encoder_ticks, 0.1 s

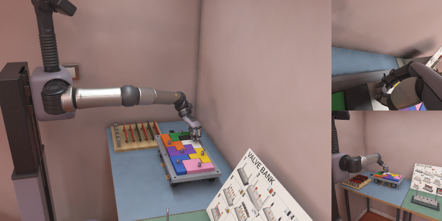R joints 92 6 58 45 -107 -79 101, 656 -122 104, -4 -10 -99, 55 -83 6, 6, tips 13 28 104, 19 47 105, 5 47 105, -8 36 47. Torso joints 812. Base. Camera 232 -1395 873, 20 88 -42, 98 -22 1
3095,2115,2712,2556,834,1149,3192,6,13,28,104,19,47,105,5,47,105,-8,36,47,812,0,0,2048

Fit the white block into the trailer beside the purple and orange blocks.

3094,2114,2711,2556,834,1150,3192,6,13,27,104,19,48,105,5,48,105,-8,36,47,812,0,0,2048
